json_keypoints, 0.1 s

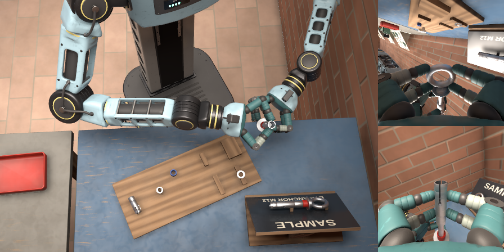R 493 45 253, 57 82 -2, 77 -54 -33, 14, tips 19 -15 108, 19 15 108, -19 15 108, -19 -16 108. L 453 40 139, 39 -90 -18, 89 42 -19, 33, tips 19 25 110, 19 -24 110, -19 -21 110, -19 21 109. Base. Camera 708 -297 1228, -30 15 -94, 44 90 0
{"right": {"points": [424.7, -53.3, 255.6, 479.9, 54.6, 258.4, 506.2, 36.0, 247.2], "thumb": [18.6, -15.4, 107.7], "index": [18.6, 15.0, 107.6], "middle": [-18.6, 14.7, 107.8], "ring": [-18.6, -15.5, 107.6]}, "left": {"points": [406.4, 148.2, 160.3, 476.8, 50.9, 134.2, 430.0, 28.7, 144.0], "thumb": [18.7, 24.7, 109.6], "index": [18.6, -24.3, 110.0], "middle": [-18.6, -21.3, 110.0], "ring": [-18.6, 20.9, 108.9]}, "base": [0.0, 0.0, 0.000]}

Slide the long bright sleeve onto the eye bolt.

{"right": {"points": [418.9, -50.2, 235.7, 479.6, 53.8, 236.0, 495.0, 42.9, 229.4], "thumb": [18.6, -12.2, 105.8], "index": [18.6, 9.2, 103.7], "middle": [-18.6, 9.3, 104.2], "ring": [-18.6, -9.4, 103.6]}, "left": {"points": [406.4, 148.2, 160.5, 470.0, 47.7, 135.8, 436.8, 31.9, 142.8], "thumb": [18.7, 14.3, 105.2], "index": [18.6, -6.2, 98.1], "middle": [-17.6, -9.2, 103.8], "ring": [-17.6, 5.9, 96.9]}, "base": [0.1, -0.2, 0.000]}
